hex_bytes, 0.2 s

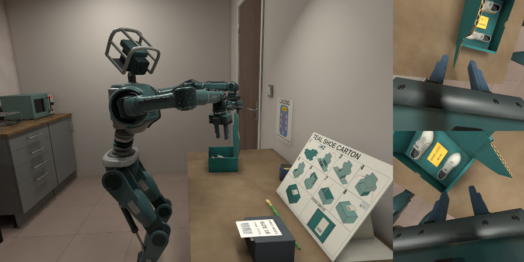R 123 305 1219, 10 99 13, 77 1 -63, 40. L 217 271 1474, -3 96 -27, -100 -2 3, 40. Base. Camera 507, -1 22 98, 100 3 0

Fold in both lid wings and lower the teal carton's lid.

81E92B7068B38684FCA248147E18137F880081BA32800800800
